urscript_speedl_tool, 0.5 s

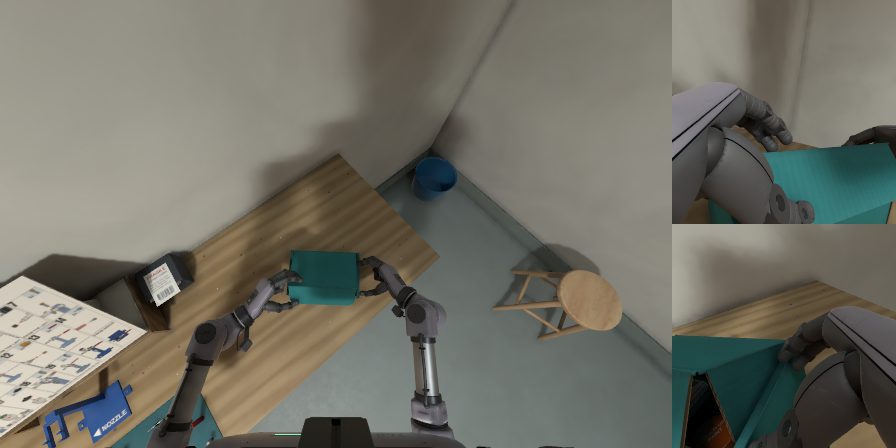R 86 775 114, -75 66 4, -1 -7 100, 76, tips 15 0 125, 25 91 125, 5 93 125, -11 40 66, -27 38 60. L -117 722 68, 83 53 15, -13 46 -88, 57, tips 15 -12 124, 24 -83 125, 5 -84 125, -11 -40 66, -27 -37 59. Base. Head 0 69. Camera 851, 0 93 36, 100 0 0

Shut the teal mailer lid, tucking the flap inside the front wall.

speedl(in_tool([-0.001, 0.000, 0.000, 0.00, 0.00, 0.00]), a=5) # right
rq_move(50) # right
set_thumb([0.000, 0.000, 0.000]) # right
set_index([0.000, 0.002, 0.002]) # right
set_middle([0.000, 0.000, 0.000]) # right
set_ring([0.000, 0.000, 0.000]) # right
set_little([0.000, 0.000, 0.000]) # right
speedl(in_tool([0.001, -0.019, -0.004, 0.02, 0.00, 0.09]), a=5) # left
rq_move(127) # left
set_thumb([-0.002, 0.009, 0.000]) # left
set_index([-0.001, 0.005, 0.000]) # left
set_middle([0.000, 0.007, -0.001]) # left
set_ring([0.000, 0.000, 0.003]) # left
set_little([0.000, 0.002, 0.002]) # left
set_base([0.000, 0.000, 0.000])
set_head([0.00, 0.00])
